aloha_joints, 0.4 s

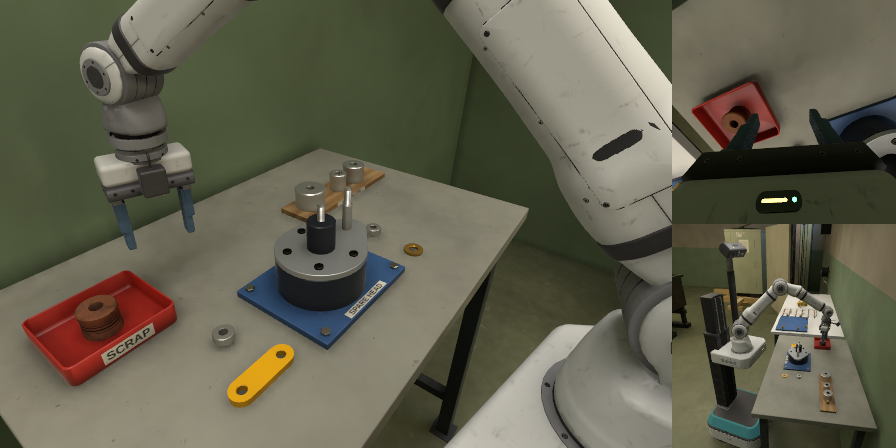R joints -24 38 84 0 56 30, 620 250 110, 1 0 -100, -11 -99 -1, 72. Torso joints 462. Base. Camera 73 395 432, 64 -57 -52, -66 -75 2
[-0.421, 0.671, 1.472, -0.002, 0.984, 0.529, 0.65, 0.462, 0.000, 0.000, 0.000]

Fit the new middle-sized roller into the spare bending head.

[-0.226, 0.631, 1.513, -0.003, 0.990, 0.629, 0.65, 0.462, 0.000, 0.000, 0.000]
